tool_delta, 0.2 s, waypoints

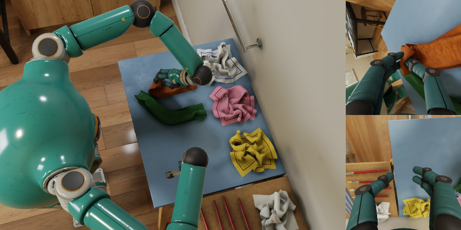R 115 1299 338, -1 100 0, -27 0 96, 40, tips 0 -29 145, 12 28 147, -12 28 147. L 14 1359 758, -64 71 29, 65 70 -29, 0, tips 0 10 146, 12 -6 148, -12 -7 148. Base. Camera 2180, 4 91 41, 100 -5 0

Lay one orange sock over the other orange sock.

R500500500500500500501t500499500i500501500m500500500 L500500500500500500500t500487494i500512495m500510496 B500500500
